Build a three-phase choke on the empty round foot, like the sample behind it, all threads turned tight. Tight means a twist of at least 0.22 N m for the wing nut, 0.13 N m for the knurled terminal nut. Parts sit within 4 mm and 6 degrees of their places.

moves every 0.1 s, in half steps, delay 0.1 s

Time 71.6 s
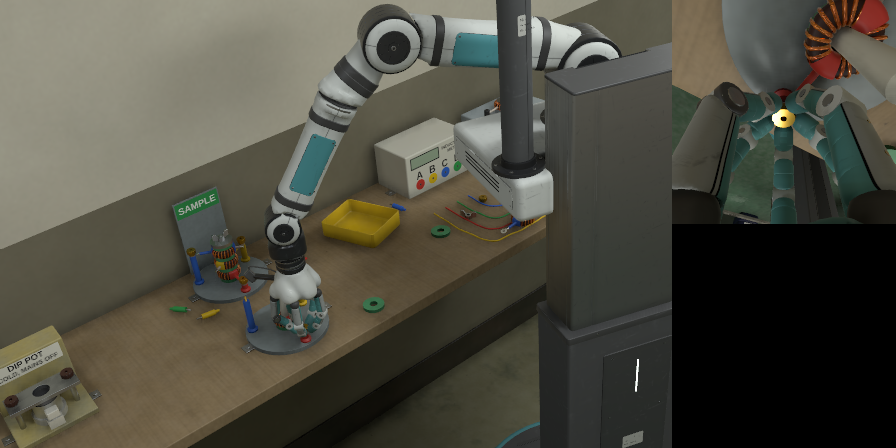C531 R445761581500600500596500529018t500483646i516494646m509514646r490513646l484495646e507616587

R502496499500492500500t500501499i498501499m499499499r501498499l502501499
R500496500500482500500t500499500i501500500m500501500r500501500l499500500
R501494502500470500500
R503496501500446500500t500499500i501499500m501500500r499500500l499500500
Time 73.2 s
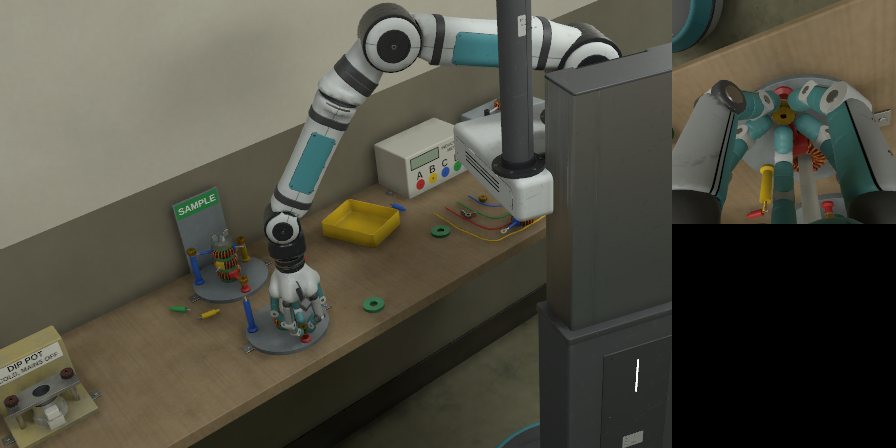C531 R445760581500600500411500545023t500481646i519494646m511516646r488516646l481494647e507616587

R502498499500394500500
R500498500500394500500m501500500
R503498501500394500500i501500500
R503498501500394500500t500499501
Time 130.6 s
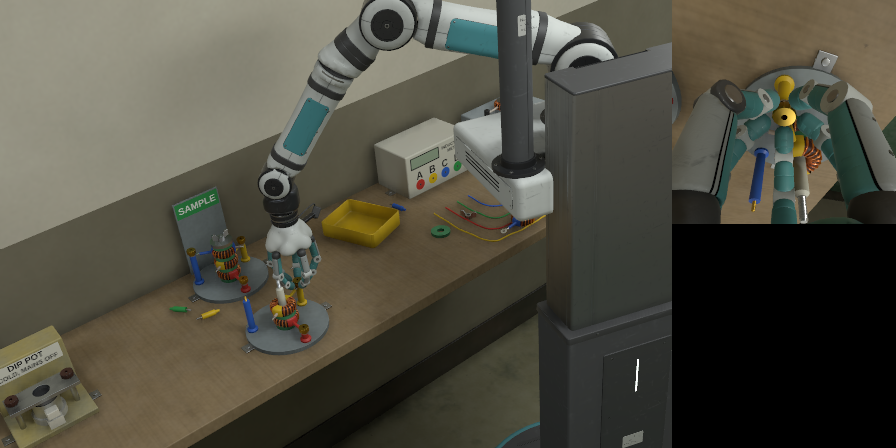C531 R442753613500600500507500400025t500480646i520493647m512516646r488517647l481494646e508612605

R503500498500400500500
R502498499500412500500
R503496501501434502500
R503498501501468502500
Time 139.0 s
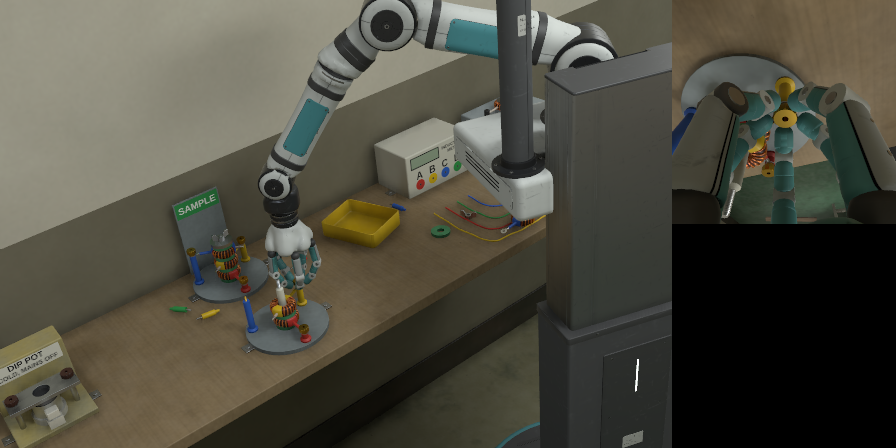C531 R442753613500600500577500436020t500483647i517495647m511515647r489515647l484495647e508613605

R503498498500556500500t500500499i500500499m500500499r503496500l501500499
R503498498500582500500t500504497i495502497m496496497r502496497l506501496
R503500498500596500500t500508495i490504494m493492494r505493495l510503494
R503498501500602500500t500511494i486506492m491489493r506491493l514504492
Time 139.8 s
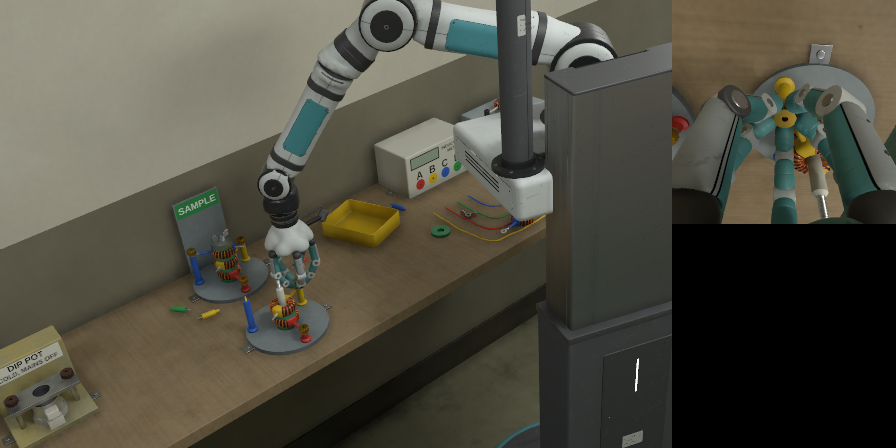C531 R442753613500600500456500410017t500484646i515494646m510514646r491514646l485495647e508613605

R501496497501606502500
R501496497498606501500
R501496497498606501500
R502496499500606500500
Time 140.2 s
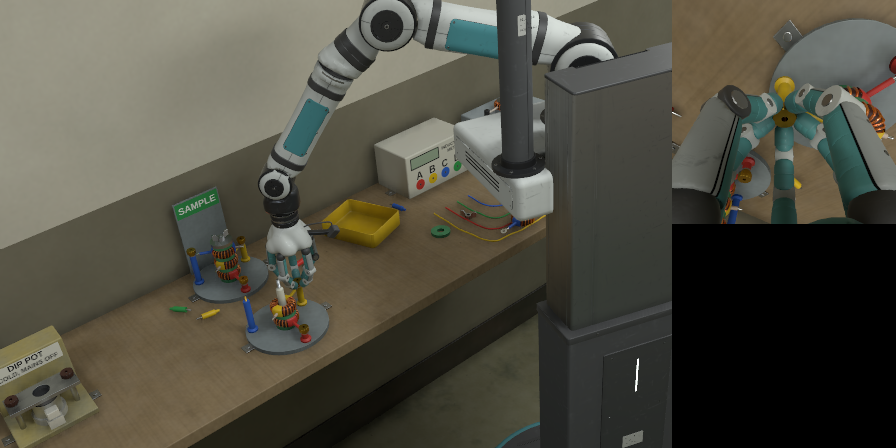C531 R442753613500600500405500468017t500484647i515494646m510514646r490513646l485495647e508613606

R501496497500606500500
R501496497501608502500
R502496499501608502500i489507493m494489494r506490494
R500496500498606501500
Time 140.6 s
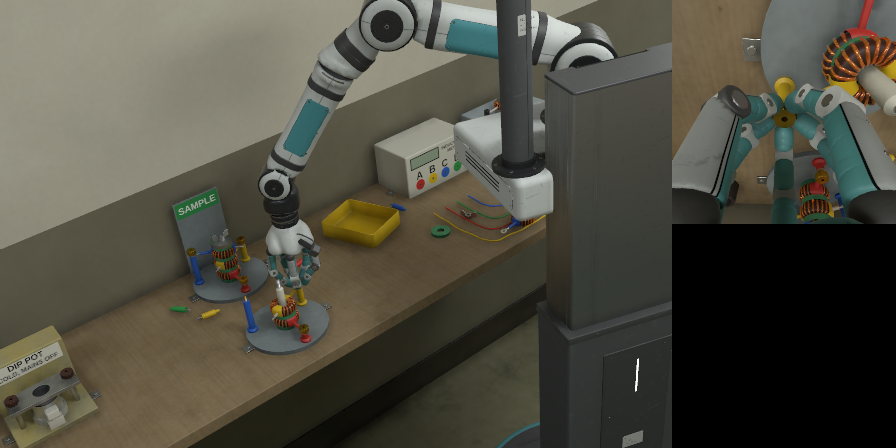C531 R442753613500600501411500546017t500484646i515494646m510514646r490513646l485495647e508613605

R500496500498606501500
R500496500501606502500
R500496500501606502500
R500496500500606500500
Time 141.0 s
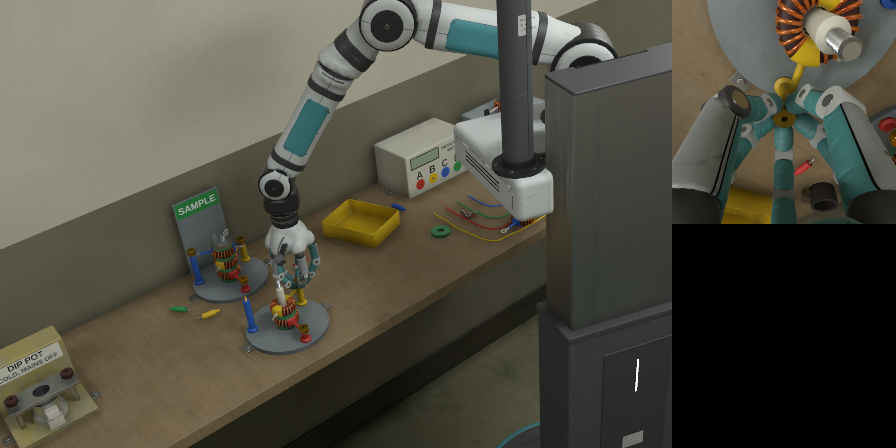C531 R442754613500600500470500596017t500484646i515495646m510514647r490513646l485495647e508613605

R500496500500606500500
R500496500501606502500
R500496500501606502500
R500496500498608501500
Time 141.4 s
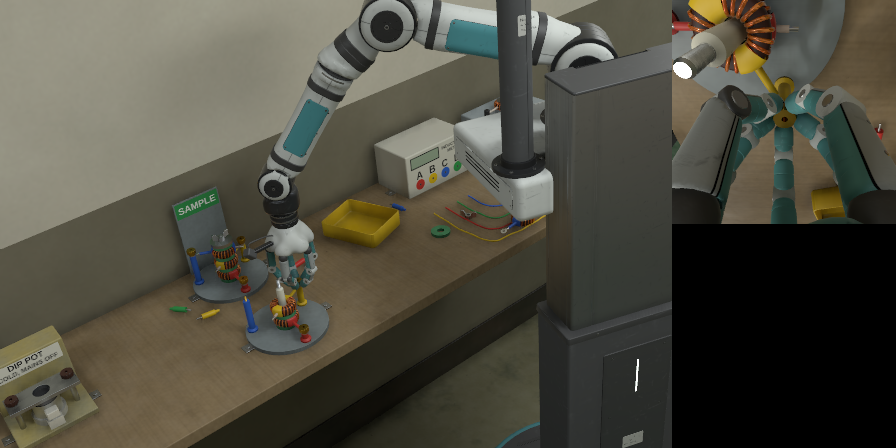C531 R442754613500600500538500592017t500484646i515495646m510514647r490513646l485495647e508613605

R503496501498608501500
R503496501501606502500
R503496501502596499500
R502496499500582500500m495488494
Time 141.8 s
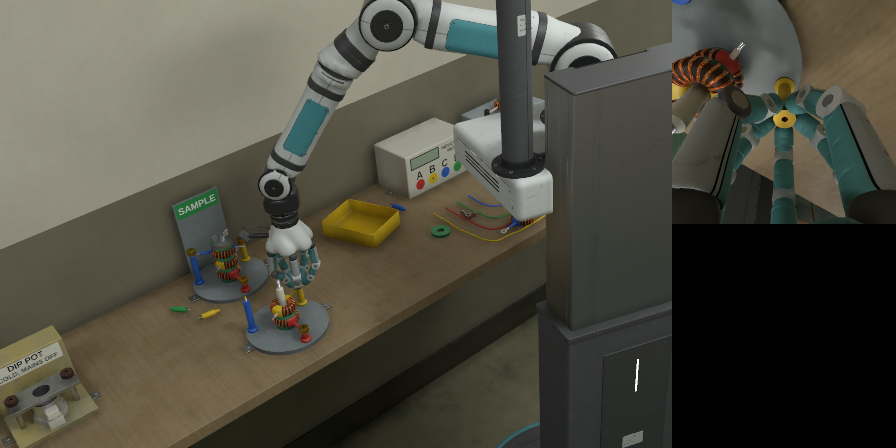C531 R442754613500600500595500530017t500485646i515495646m510514647r490513646l485495647e508613605

R503496501500552500500
hold
Rt500508496i490506494m495489494r505490494l511504494
R503496501501500502500i489506493m494488493r506489493l513505493
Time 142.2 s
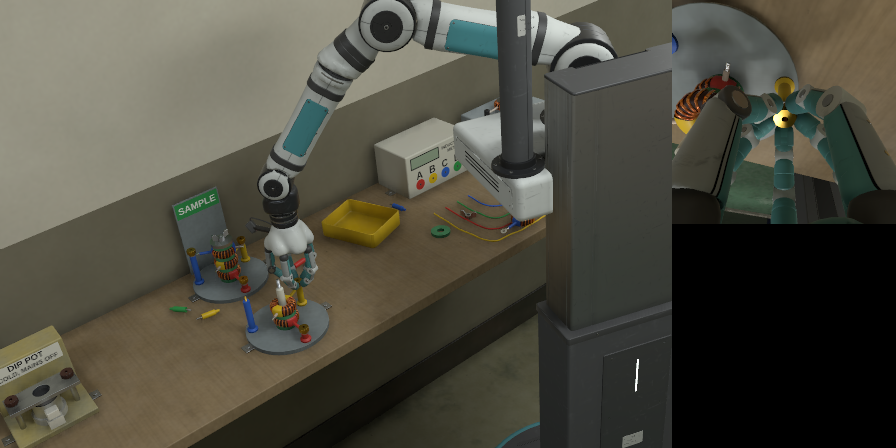C531 R442754613500600500600500508017t500485646i516495646m510514647r490514646l485495647e508613605

Ri490506494m495489494r505490494l511504494
Rt500509495i489506493m495488493r506489493l513504493
Rt500508496i490505494m495490494r505491494l511504494
R502496499500496500500t500503499i496502498m498496498r502496498l505502498
R502496499500494500500t500499500i501500500m500501500r500501500l499500500
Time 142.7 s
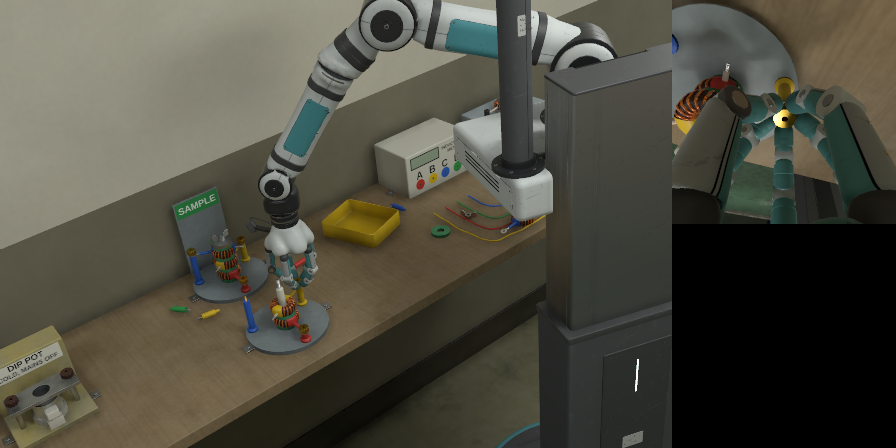C531 R442754613500600500600500507017t500484647i516495646m510514647r490513646l485495647e508613605

R503496501500486500500
R503496501500474500500m501500500r500501500
R503496501500450500500t500499500i501500500m501500500r500500499l500500499
R502496499500424500500t500498500i502499500m502501500r499502500l498500500
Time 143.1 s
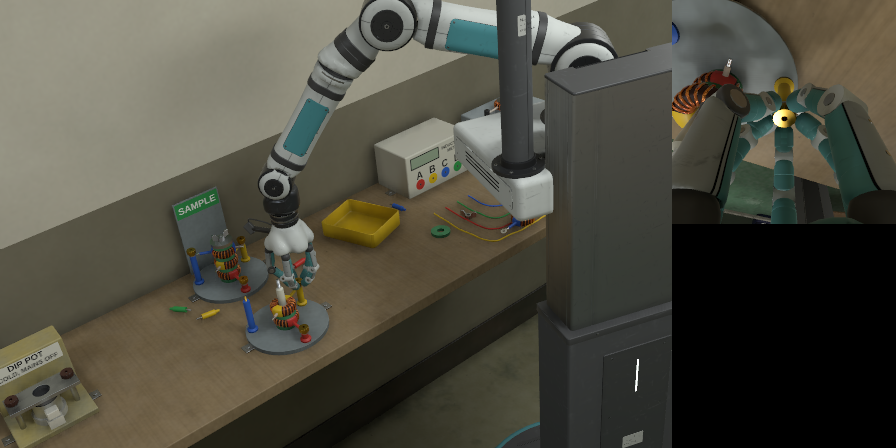C531 R442753613500600500598500519021t500483647i517494647m511516647r489515647l483495647e508612605

R503498498500406500500t500497500r498502500l498499500
R503498498500398500500r499502500l498499500
R503498501500394500500r500501500
R503498501500394500500r501499500
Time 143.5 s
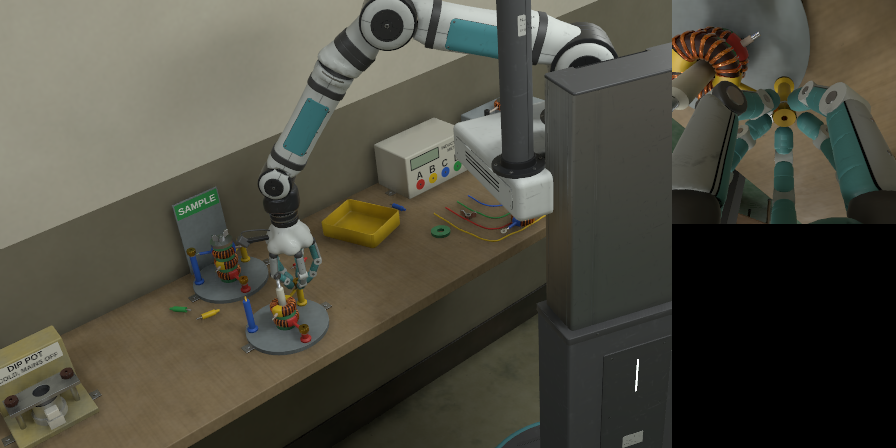C531 R442753613500600500567500575025t500480647i519494647m512516647r488517646l481494647e508612605

R503498501500394500500
R502498499500394500500r500499500
R502498499500394500500
R503498498500394500500
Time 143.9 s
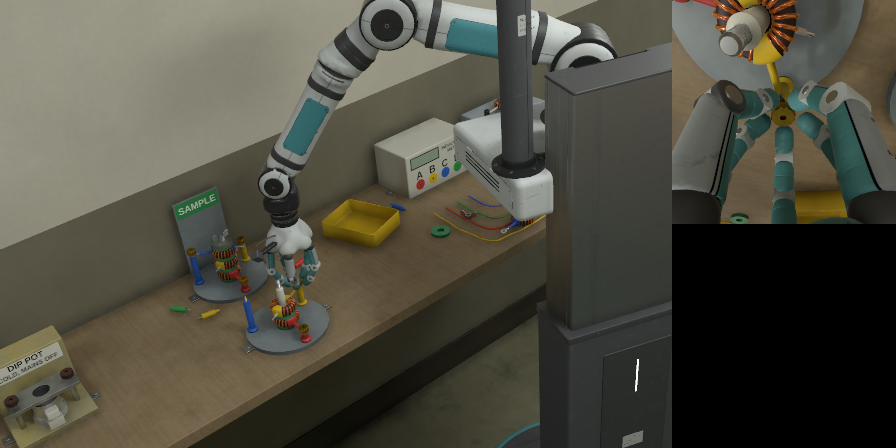C531 R442753613500600500484500599025t500480647i519494647m512517647r488516646l480494647e508612605

R503496498500394500500m500500499
R502496499500394500500
R503498501500394500500
R503500501500394500500
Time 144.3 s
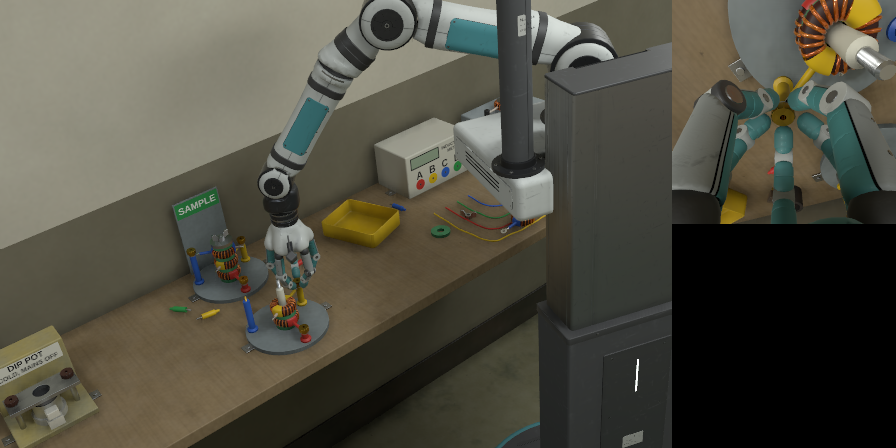C531 R442753613500600500424500565025t500480647i519494647m512516646r488516646l480494647e508612605

R503498501500394500500
R502498499500392500500
R502496499501392502500
R502498499501394502500
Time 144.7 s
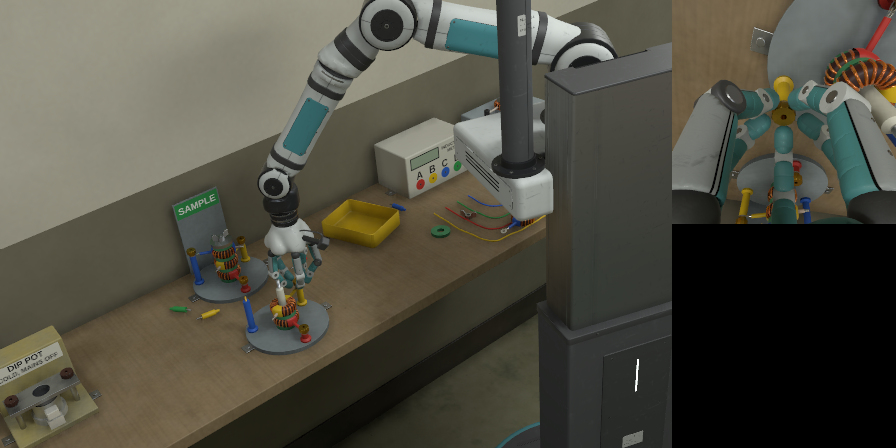C531 R442753613500600500402500481025t500480647i519494647m512516646r488516646l480494647e508612606

R502498499502394499500
R504498499502394499500
R502498499500394500500
R502498499500394500500
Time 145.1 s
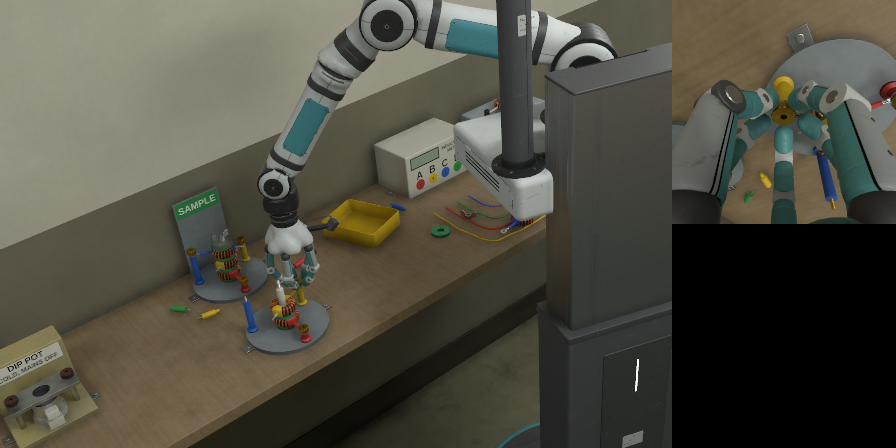C531 R442753613500600500437500423025t500480647i519494647m512516646r488516646l480494647e508612605

R503498501500394500500
R503498501500394500500
R502500499500394500500
R502500499500394500500
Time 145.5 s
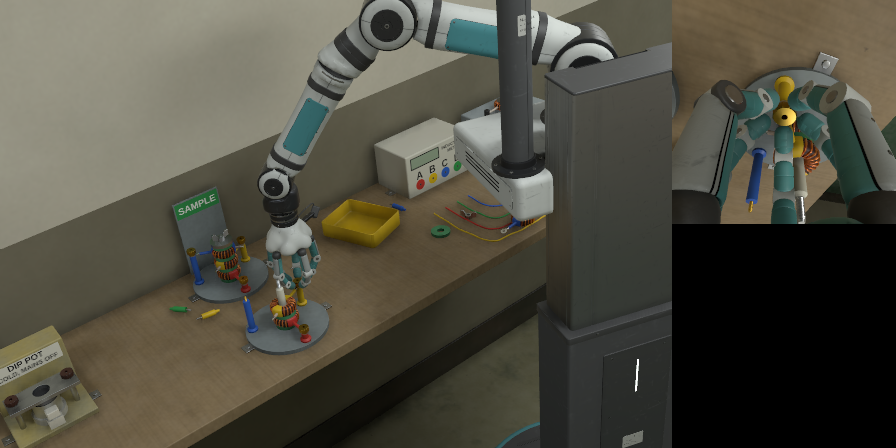C531 R442753613500600500520500402025t500480647i519494647m512516646r488516646l480494647e508613605

R502498499500402500500
R502498499500414500500
R502498499500442500500
R503498501500474500500
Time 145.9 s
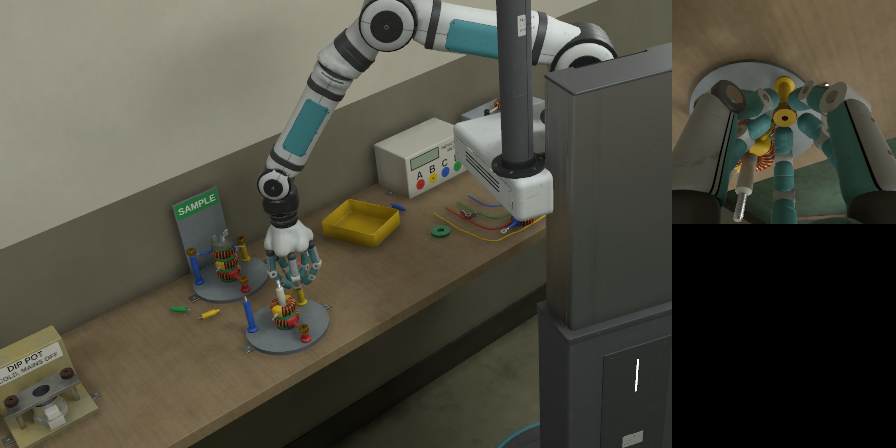C531 R442753613500600500574500433025t500480647i519494647m512516646r488516646l480494647e508613605

hold
hold
Rt500501499l501501499
R503496498501504502500t500505499i496502500m498498500r502497500l505502499
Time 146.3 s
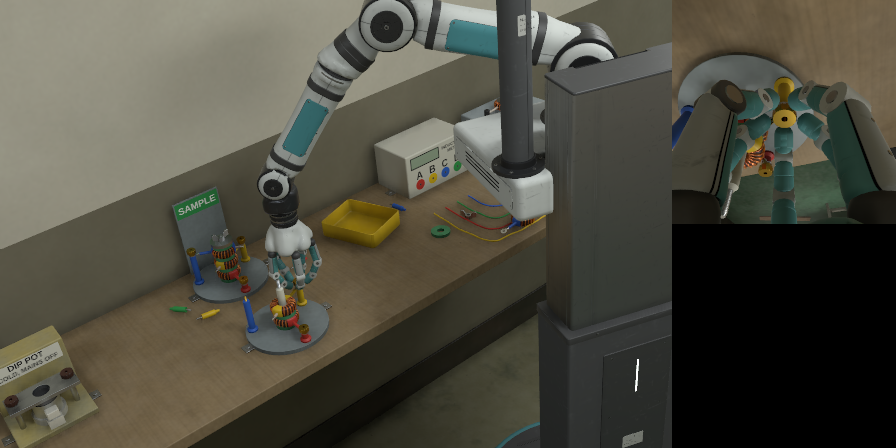C531 R442753613501600500581500442025t500480647i519494647m512516646r488516646l481494647e508613605

R503496498501508502500t500505500i495502500m497497500r503496500l505502500
R502498499500516500500t500504500i495502500m497497500r503496500
R502500499500530500500t500499500i499500499m497496500r501500500
R502500499500556500500t500505497i492503495m496495496r504494496l507502496
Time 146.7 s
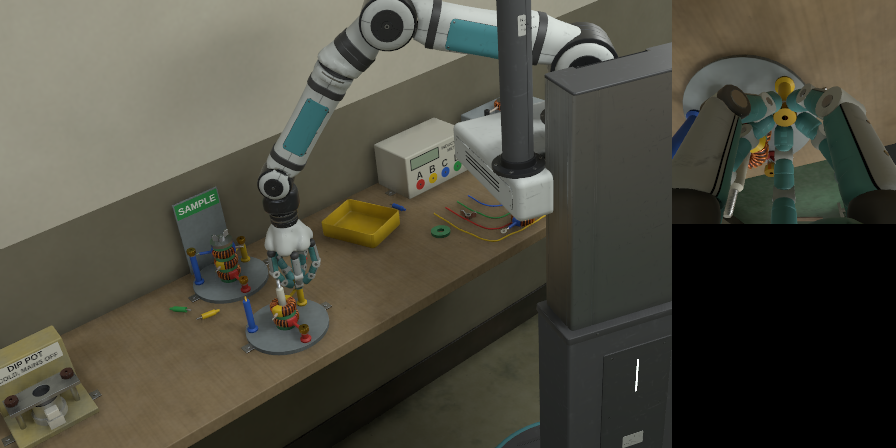C531 R442753613500600500573500431020t500483647i517494648m511515647r490514647l484495647e508613605

R502500499498582501500t500510495i486505492m492490493r508488492l513503492
R503500501498596501500t500514493i481507489m489486489r511484489l518505489
R504498499500602500500i481507489r510485490
R503498498500604500500t500512493r510486490l517504490
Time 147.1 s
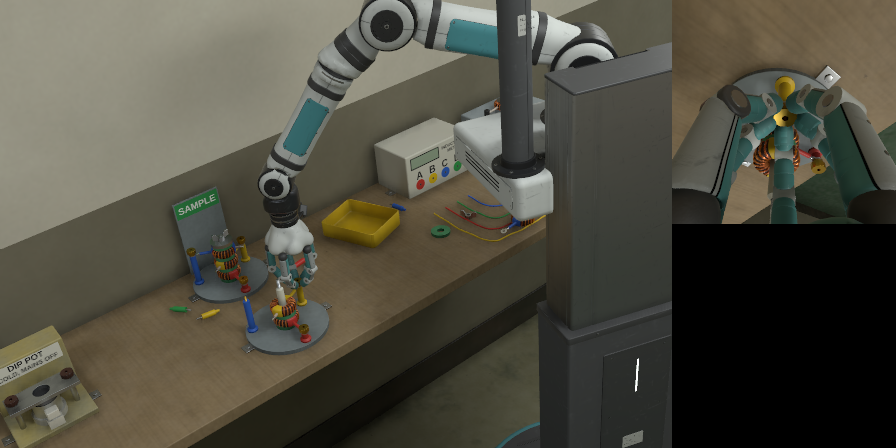C531 R442753613500600500514500401016t500484646i516495647m510513646r490513646l485496646e508613606

R503498498500604500500i482506489
R503496498500602500500
R502498499500602500500
R502498499500604500500
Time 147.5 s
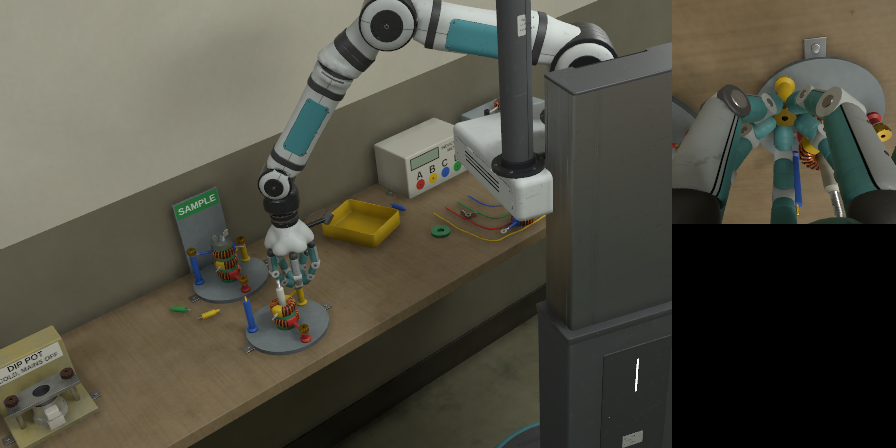C531 R442753613500600500449500414016t500484646i516495647m510513646r490512646l486495646e508613606

R501496497500604500500
R501496497500604500500
R501496497501604502500
R501496497501604502500
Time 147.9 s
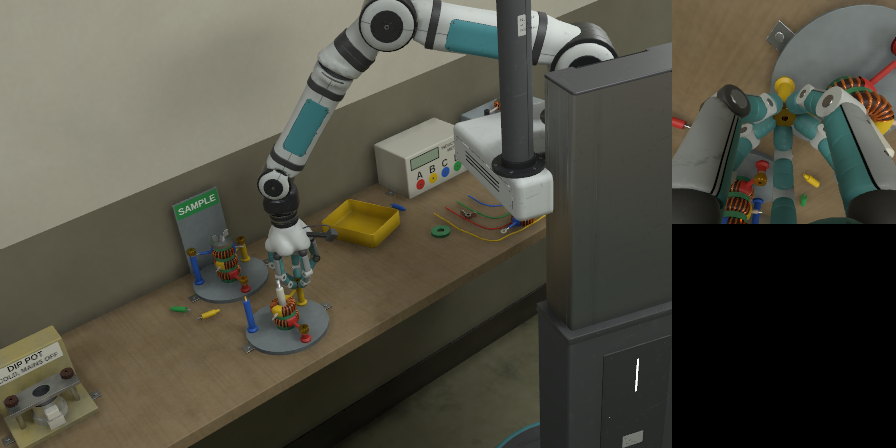C531 R442753613501600500403501474016t500484646i516495647m510513646r490512646l486495646e508613606

R501496497499602503500
R501496497498602501500
R501496497500604500500
R499496498500604500500
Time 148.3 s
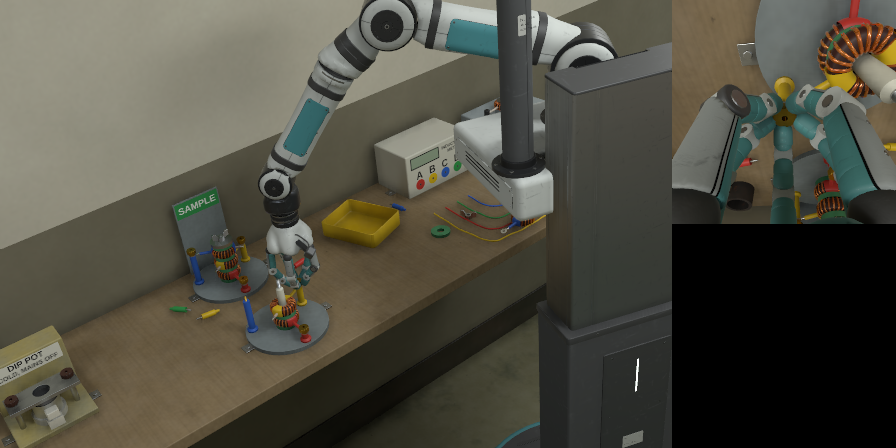C531 R442753613500600500413500549016t500484646i516495647m510513646r490512646l485495646e508613605

R499496498501604502500
R500496500501604502500
R500496500501604502500
R500496500499604503500m487489490l518502489
